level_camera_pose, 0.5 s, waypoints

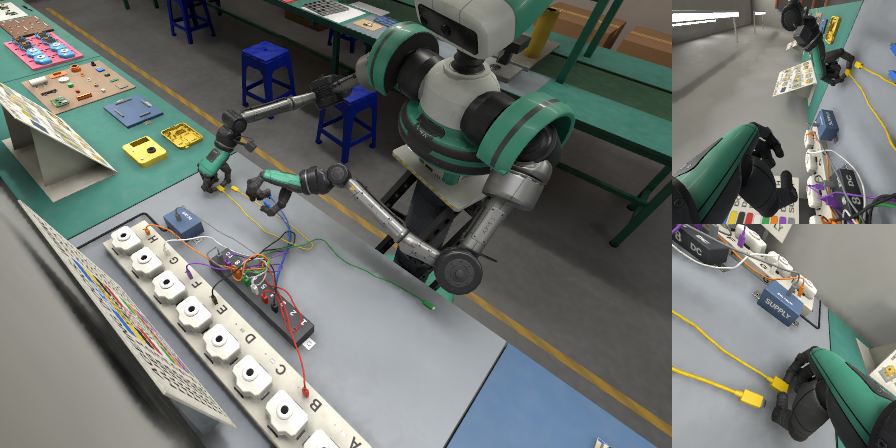R -326 801 848, 1 100 -1, -70 0 -71, 4, tips 18 33 106, 18 60 107, 7 44 66, -10 41 59, -21 40 54. L -160 633 614, -64 63 -44, 75 37 -55, 10, tips 17 -29 106, 18 -65 107, 6 -43 74, -10 -40 66, -22 -39 60. Base. Camera 796, 4 74 67, 100 -6 0
R419700462501600499430500429004t500500500i500500500m500500500r500500500l500500500 L460658403436563456575537445010t500500500i500500500m500500500r500500500l500500500 B500500500

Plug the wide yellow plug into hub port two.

R422692460508599489434497425000t502518490i504481490m500502497r499502497l500502498
